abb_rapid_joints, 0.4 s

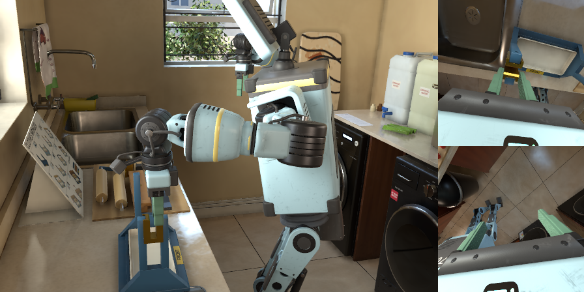R joints 129 85 -80 132 -61 115 -126, 248 -376 314, 0 0 -100, 0 -100 0, 110. L joints 79 114 -64 104 100 -93 21, 223 634 211, 0 -1 -100, 46 -89 0, 31. Torso joints 502. Base. Camera -124 1436 666, 24 -92 -31, -97 -26 3
T_ROB_R: MoveAbsJ [129.2,84.7,-79.7,131.9,-60.5,115.5,-125.6], vmax, fine, tool0;
T_ROB_R: g_MoveTo 110.0;
T_ROB_L: MoveAbsJ [79.4,113.5,-64.1,104.3,100.0,-93.3,20.7], vmax, fine, tool0;
T_ROB_L: g_MoveTo 30.7;
Set_torso [501.8];
Set_base [0.0,0.0,0.0];

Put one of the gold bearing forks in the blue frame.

T_ROB_R: MoveAbsJ [129.1,84.8,-79.7,131.9,-60.6,115.5,-125.7], vmax, fine, tool0;
T_ROB_L: MoveAbsJ [77.6,113.8,-72.0,106.0,98.2,-83.8,20.9], vmax, fine, tool0;
T_ROB_L: g_MoveTo 0.0;
Set_base [-0.1,-0.2,0.0];
